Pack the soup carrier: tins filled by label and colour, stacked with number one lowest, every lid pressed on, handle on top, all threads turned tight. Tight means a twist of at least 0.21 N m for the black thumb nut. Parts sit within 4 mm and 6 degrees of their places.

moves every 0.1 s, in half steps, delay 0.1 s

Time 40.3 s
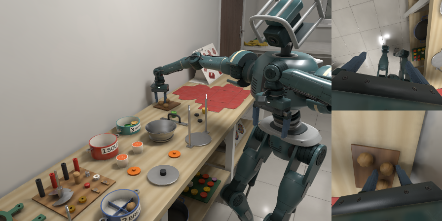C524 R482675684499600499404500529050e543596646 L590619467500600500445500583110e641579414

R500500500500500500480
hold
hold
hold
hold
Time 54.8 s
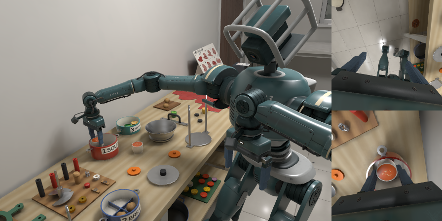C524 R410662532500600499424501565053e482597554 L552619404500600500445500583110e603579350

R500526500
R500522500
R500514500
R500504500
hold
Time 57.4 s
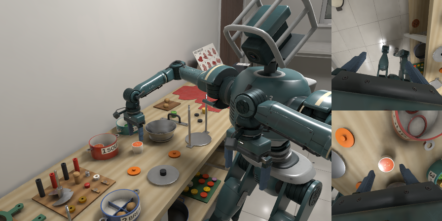C524 R457660538500600500432500573069e513592588 L552619404500600500445500583110e603579350

hold
R500520500
R503538500
R503544500
R501538498
R500534500
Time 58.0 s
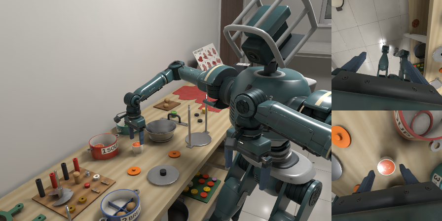C524 R457666538500600500432500573069e511593587 L552619404500600500445500583110e603579350

R500528500
R500516500
hold
hold
R500500500499500502481
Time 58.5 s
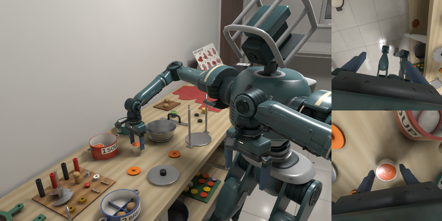C524 R457672538500600500432500573069e510593586 L552619404500600500445500583110e603579350

hold
R500500500500500500500
hold
hold
hold
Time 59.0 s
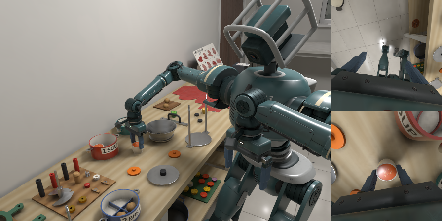C524 R457672538500600500432500573053e510593586 L552619404500600500445500583110e603579350

R500472500
R496442499e514504508 Le500498500
R480412503
R461400507500498500500
R429418514501494498500
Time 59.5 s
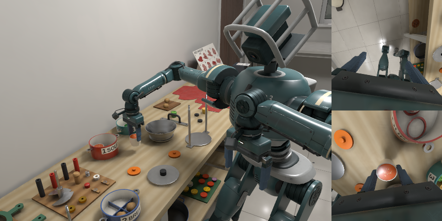C524 R454658539499600499432500573053e512593588 L552619404500600500445500583110e603579350

R400446517500492500500
R384476519500490500500
R384494519500488500500
R404504515500490500500
R432510513502492501500
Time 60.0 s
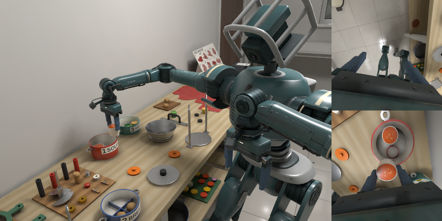C524 R425648543501600498425502567053e495593574 L552619404500600500445500583110e603579350

R464508509
R488504504
hold
hold
R498522499
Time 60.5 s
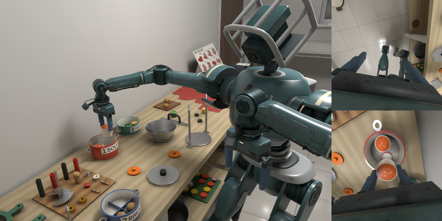C524 R421649544500600499424501565053e492593570 L552619404500600500445500583110e603579350

R497544500
R497564500
R500572500
R500560500
R500542500
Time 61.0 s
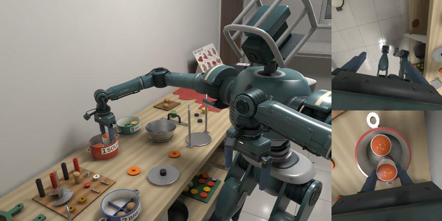C524 R420664544500600499424501565053e491596569 L552619404500600500445500583110e603579350

R500528500
R500522500
R500512500
hold
hold
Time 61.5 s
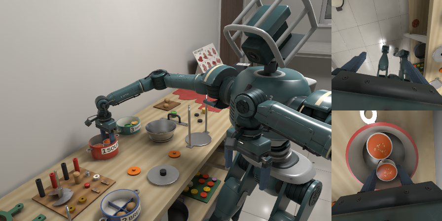C524 R420670544500600499424500565053e490598568 L552619404500600500445500583110e603579350

R500500500502500501509
hold
hold
hold
R500496500
R500476500
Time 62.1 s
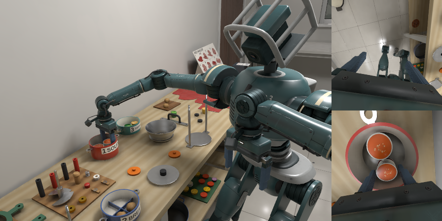C524 R420670544499600500424500565062e490598568 L552619404500600500445500583110e603579350

R502450501
R515424503498500499500
R535416503498502499491
R570444508500504500500
R600482514500504500500
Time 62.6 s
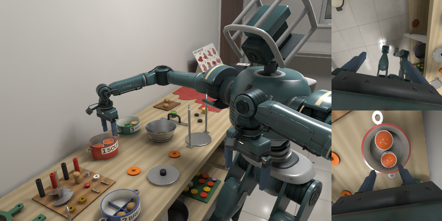C524 R426654545499600499425500566057e494594573 L552619404500600500445500583110e603579350

R613502516498506499500
R617506514498506499500e588500562 Le500500500
R620506514501506498500e591504555
R620506514500506497500e594504547
R617504514500506497500e597500539
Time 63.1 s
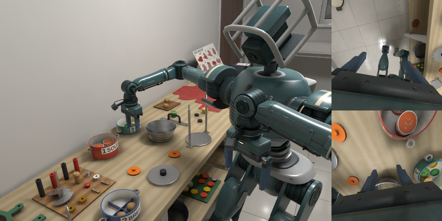C524 R456654549499600500428499570053e517593590 L552619404500600500445500583110e603579350

R610504514498504499500e596498531
R590504512500504500500e580496522
R565504509e558498512
R534504504
R512502501
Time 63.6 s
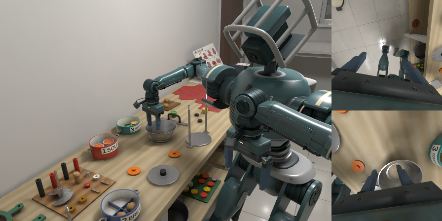C524 R479655552498600500431499572053e539593597 L552619404500600500445500583110e603579350

hold
hold
B499500500
B495498500
B488494500
B479490500
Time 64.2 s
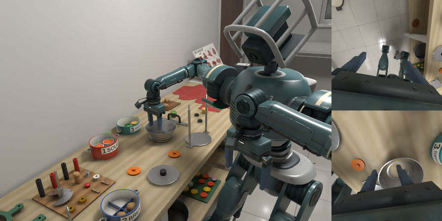C524 R481655554499600500431499572053e541593600 L553619405500600500445500583110e604579352

B470486500
B462482500
B455479500
B449476500
B445474500
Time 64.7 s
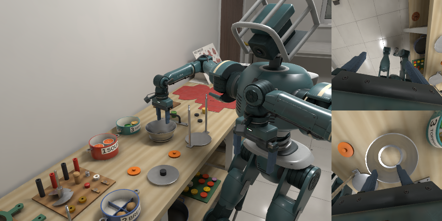C524 R491655572499600500431499572053e550593614 L564619423500600500445500583110e613579367

B441472500
B439471500
B437471500
B438471500
B439472500
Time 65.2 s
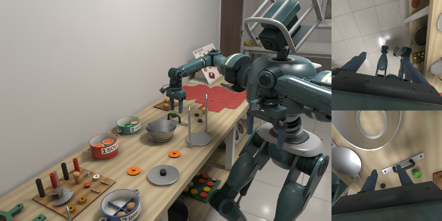C524 R510655603499600500431499572053e568593645 L582619454500600500445500583110e631579397

B442473500
B446475500
B451477500
B457479500
B464482500
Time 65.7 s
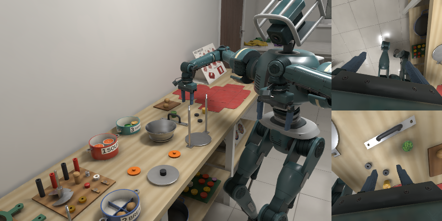C524 R527655631499600500431499572053e586593674 L599619482500600500445500583110e648579426

B472487500
B479491500
B488495500
hold
hold
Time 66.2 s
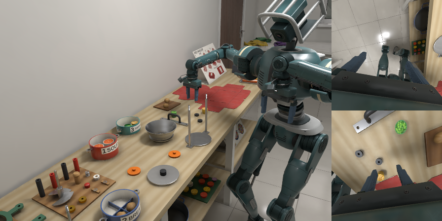C524 R534655642499600500431499572053e594593687 L606619493500600500445500583110e656579440

hold
hold
hold
R521508505
R546518508
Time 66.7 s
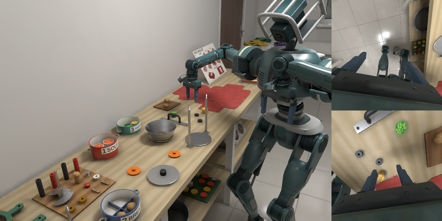C524 R533655642499600500431499572053e594593687 L606619493500600500445500583110e656579440

R571528514500502500500
R583534517498504499500e587494502
R571528514e573498498
R550520509e550494496
R527510504e527496497
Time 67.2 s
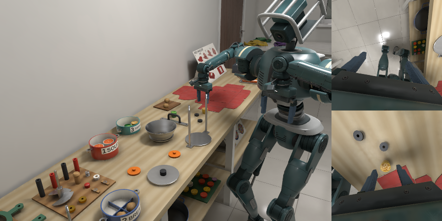C524 R552663645499600500432500573053e613591687 L606619493500600500445500583110e656579440

hold
hold
hold
hold
hold
R499522502
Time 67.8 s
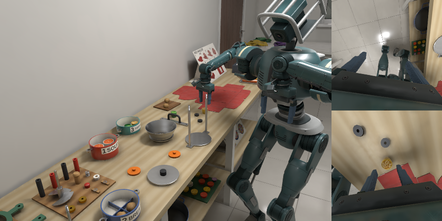C524 R554663646500600500432500573053e615591687 L606619493500600500445500583110e656579440

R500540503
R500544503
R500538500
R498534499
R500528500
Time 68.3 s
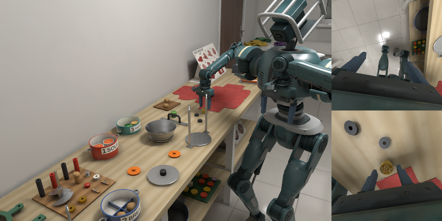C524 R553674646500600500432500573053e611591688 L606619493500600500445500583110e656579440

R500516500e493506500
Re497508500
hold
R500500500500500500480
hold
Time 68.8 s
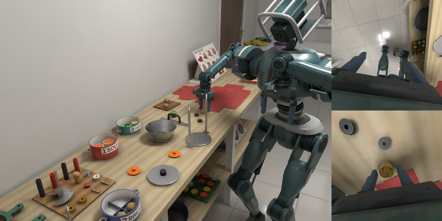C524 R553676646500600500432500573053e610592688 L606619493500600500445500583110e656579440

hold
hold
hold
hold
R500476500
R496452502
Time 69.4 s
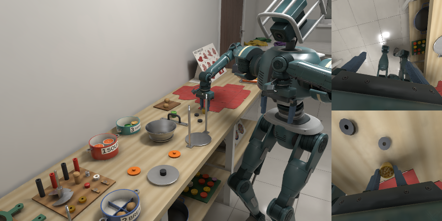C524 R553675646500600500432500573036e610592688 L606619493500600500445500583110e656579440

R472438505500504500500e500500500 Le500502500
R443438508500506500500e473508500
R414456515500508500500e437514502
R395476517500510500500
R390486518500512500500
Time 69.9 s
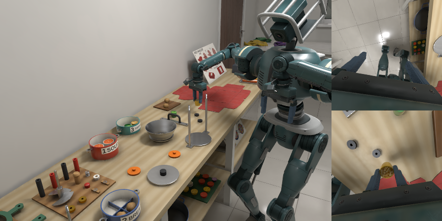C524 R539661648500600499436500577036e605592688 L606619493500600500445500583110e656579440

R389488519500512500500
R389488519502512501500
R389488519502512501500
R389486519502512501500
R389486519502512501500
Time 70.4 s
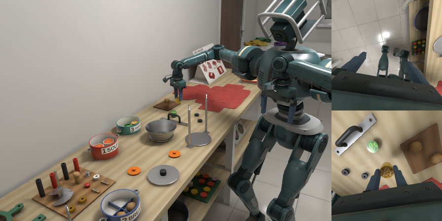C524 R506657654500600499446501584036e576593682 L606619493500600500445500583110e656579440

R391488519502512501500
R397490518502510501500
R415492516502508501500
R440494512502506501500
R470496508
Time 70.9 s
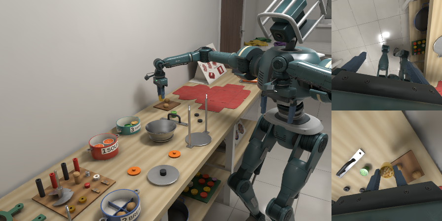C524 R483654657500600499453501588036e559593672 L606619493500600500445500583110e656579440

hold
hold
hold
B503501500
B510504500
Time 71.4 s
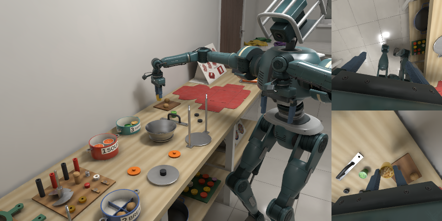C524 R481654658500600499453500589036e555593670 L605619493500600500445500583110e656579439

B520509500
B530514500
B540518500
B548521500
B553524500
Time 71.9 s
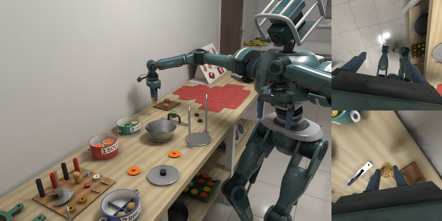C524 R471654642500600499453500588036e545593654 L595619477500600500445500583110e646579423

B558526501
B560527501
B561527500
B560526500
B557525500
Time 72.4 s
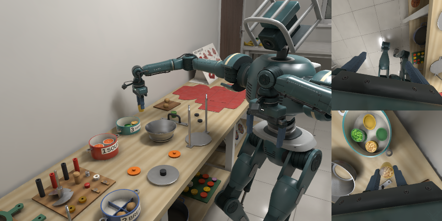C524 R452654611500600500453500588036e526593624 L577619447500600500445500583110e627579393

B551523500
B545520500
B537517500
B528513500
B518508500
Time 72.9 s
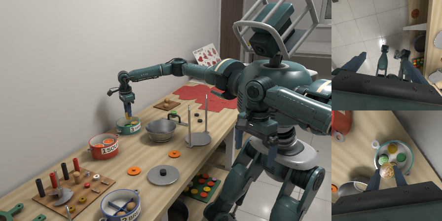C524 R439654591500600500453500588036e515593605 L564619426500600500445500583110e616579375

B508503500
hold
hold
hold
hold
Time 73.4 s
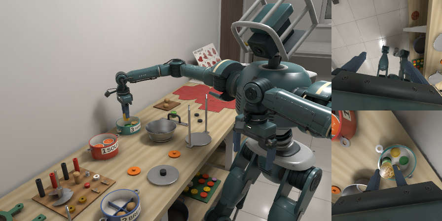C524 R438654589500600500453500588036e512593601 L563619424500600500445500583110e613579371

hold
hold
R481506513
R463514528
R457518533
R461516531500502500500
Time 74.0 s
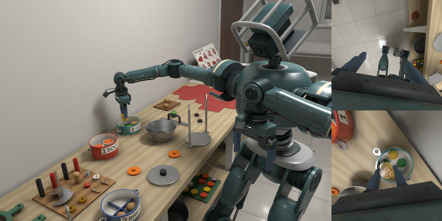C524 R434655591500600499453501588036e509594598 L562619424500600500445500583110e613579370

R476508517
R491502506
hold
hold
hold
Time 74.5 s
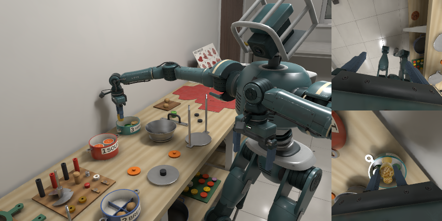C524 R429657595500600499454501589036e503595592 L562619424500600500445500583110e613579370

R500526500
R499550502
R499558502
R500548500
R500538500
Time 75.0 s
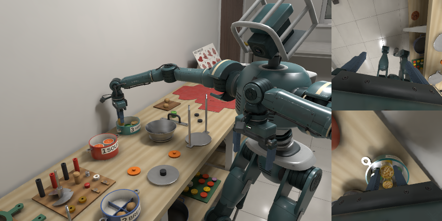C524 R428666595500600499454501589036e502597591 L562619424500600500445500583110e613579370

R500528500
R500516500
hold
hold
hold
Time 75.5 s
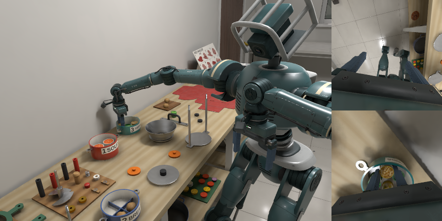C524 R428672595500600499454501589036e501599589 L562619424500600500445500583110e613579370

R500500500499500502508
hold
R500500500500500500500
hold
R500486500
R500462500
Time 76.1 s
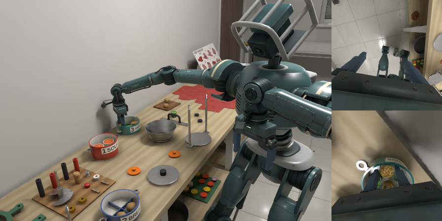C524 R428672595500600499454501589044e502599590 L562619424500600500445500583110e613579370

R507442510500498500500
R522428525
R540442550500496500506
R560474572500492500500
R570500584500490497500
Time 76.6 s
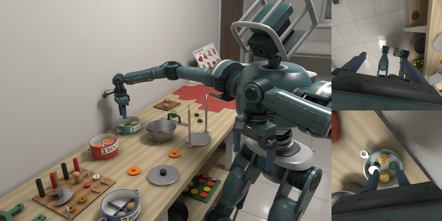C524 R433658601499600499452500588048e508595597 L562619424500600500445500583110e613579370

R574508589498492499500
R573508591500492500500
R573506591500490500500e563496539
R573506588500490500500e559498532
R573506588500490500500e555498526
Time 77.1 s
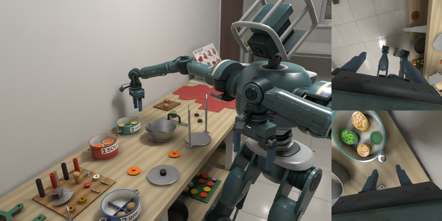C524 R454660627499600499444500583050e529592611 L562619424500600500445500583110e613579370

R574506589500492500500e545498522
R573506588500492500500e542500517
R571506590501490498500e535504513
R571506590500490500500
R573506588500492500500
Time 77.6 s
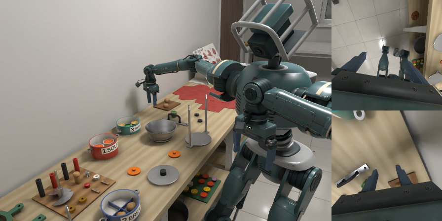C524 R472661648499600499438500578050e538592615 L562619424500600500445500583110e613579370

R573506588501492498500
R563506577501492498500
R547504558500494500500
R527502534500496500500
R511500515
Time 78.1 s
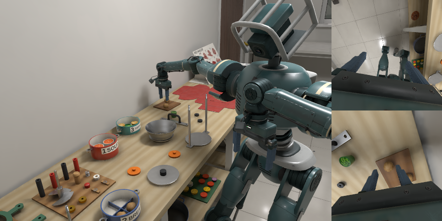C524 R489663669499600499433500574050e540595615 L562619424500600500445500583110e613579370

hold
hold
hold
R498520499
R497538500
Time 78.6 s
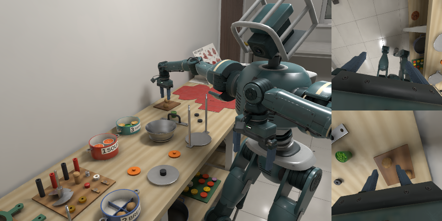C524 R491663671499600499432500573050e539595615 L562619424500600500445500583110e613579370

R497542500
R497538500
R500534500
R499528502
R500514500
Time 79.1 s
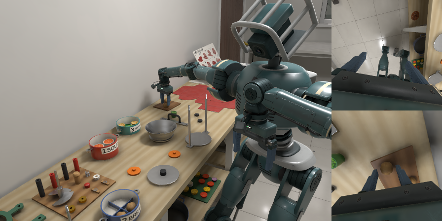C524 R490674671499600499432500573050e535601613 L562619424500600500445500583110e613579370

R500504500
hold
R500500500500498500480
hold
hold
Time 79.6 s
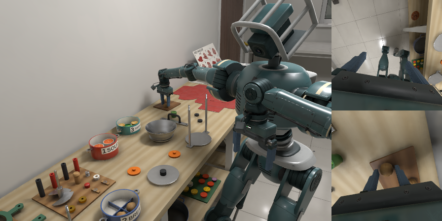C524 R490675671499600499431500573040e534603612 L562619424500600500445500583110e613579370

hold
hold
hold
hold
R501474498
R500448493
